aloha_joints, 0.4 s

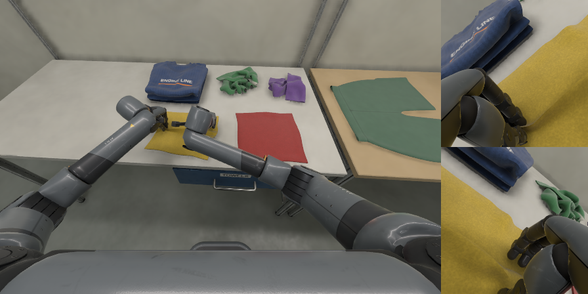R joints 42 9 -58 80 1 -82 75, 602 66 844, 5 0 -100, 99 -14 5, 40, tips 17 19 123, 26 74 125, 6 75 124, -15 75 121. L joints 23 46 -32 98 33 -59 31, 632 257 839, 1 0 -100, -99 13 -1, 0, tips 16 -34 124, 24 -51 125, 6 -49 125, -13 -48 121. Torso joints 658. Base. Head 0 55. Camera 121 -1 1402, 58 0 -82, 0 -100 0
[0.401, 0.806, -0.564, 1.702, 0.570, -1.028, 0.546, 0.00, 0.016, -0.034, 0.124, 0.024, -0.051, 0.125, 0.006, -0.049, 0.125, -0.013, -0.048, 0.121, 0.735, 0.149, -1.009, 1.405, 0.024, -1.432, 1.316, 0.41, 0.017, 0.019, 0.123, 0.026, 0.074, 0.125, 0.006, 0.075, 0.124, -0.015, 0.075, 0.121, 0.658, 0.000, 0.000, 0.000, -0.001, 0.959]

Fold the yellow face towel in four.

[0.401, 0.802, -0.567, 1.689, 0.572, -1.021, 0.542, 0.00, 0.023, -0.077, 0.101, 0.022, -0.025, 0.111, 0.006, -0.035, 0.117, -0.013, -0.048, 0.121, 0.714, 0.157, -1.007, 1.444, 0.023, -1.447, 1.311, 0.41, 0.017, 0.019, 0.123, 0.026, 0.075, 0.125, 0.006, 0.075, 0.125, -0.015, 0.075, 0.121, 0.658, 0.000, 0.000, 0.000, 0.000, 0.959]
